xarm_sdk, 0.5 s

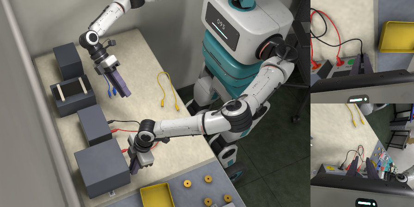R 533 -54 177, -24 66 -71, -24 67 71, 30. L 632 209 53, 24 -2 -97, 8 100 0, 11. Base. Camera 874 779 1354, -29 -50 -81, -88 48 2
right.set_servo_cartesian([532.7, -53.8, 177.0, 135.0, -0.1, -160.2])
right.set_gripper_position(197)
left.set_servo_cartesian([632.1, 209.0, 53.3, 179.9, 13.8, 175.6])
left.set_gripper_position(71)
base.move(0.0, 0.0, 0.0)

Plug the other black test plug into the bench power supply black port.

right.set_servo_cartesian([533.3, -58.3, 172.5, 136.0, 1.0, -159.0])
left.set_servo_cartesian([629.3, 209.8, 52.3, 179.9, 14.0, 175.6])
left.set_gripper_position(0)
base.move(0.5, 0.0, 0.0)
